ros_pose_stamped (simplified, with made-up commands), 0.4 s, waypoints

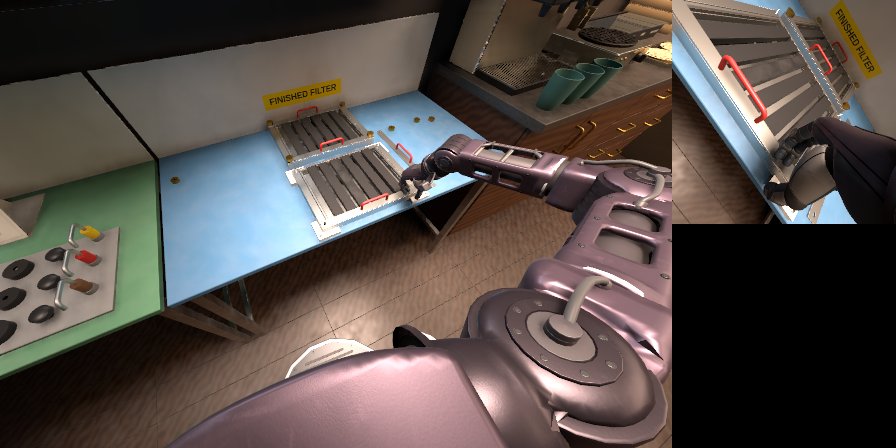R 466 -396 68, -13 -19 -97, 94 27 -18, 26, tips 13 20 104, 20 58 105, 6 59 105, -8 34 55, -18 33 50. Base. Head -20 56. Camera 117 -27 575, 53 -19 -83, -34 -94 0
pose: {position: {x: 0.4664, y: -0.3960, z: 0.0678}, orientation: {x: 0.592, y: 0.797, z: -0.116, w: 0.002}}
gripper: {position: 0.0261}
thumb: {thumb_x: 0.0129, thumb_y: 0.0201, thumb_z: 0.1043}
index: {index_x: 0.0204, index_y: 0.0584, index_z: 0.1049}
middle: {middle_x: 0.0057, middle_y: 0.0591, middle_z: 0.1049}
ring: {ring_x: -0.0083, ring_y: 0.0343, ring_z: 0.0550}
little: {little_x: -0.0177, little_y: 0.0331, little_z: 0.0497}
base: {forward: 0.0000, left: 0.0000, turn_left: 0.000}
head: {pan: -0.349, tilt: 0.976}

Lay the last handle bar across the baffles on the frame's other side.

pose: {position: {x: 0.4667, y: -0.3961, z: 0.0677}, orientation: {x: 0.592, y: 0.797, z: -0.116, w: 0.002}}
gripper: {position: 0.0265}
thumb: {thumb_x: 0.0129, thumb_y: 0.0202, thumb_z: 0.1043}
index: {index_x: 0.0204, index_y: 0.0583, index_z: 0.1049}
middle: {middle_x: 0.0058, middle_y: 0.0592, middle_z: 0.1050}
ring: {ring_x: -0.0083, ring_y: 0.0342, ring_z: 0.0543}
little: {little_x: -0.0183, little_y: 0.0331, little_z: 0.0495}
base: {forward: 0.0042, left: -0.0391, turn_left: 0.069}
head: {pan: -0.347, tilt: 0.975}
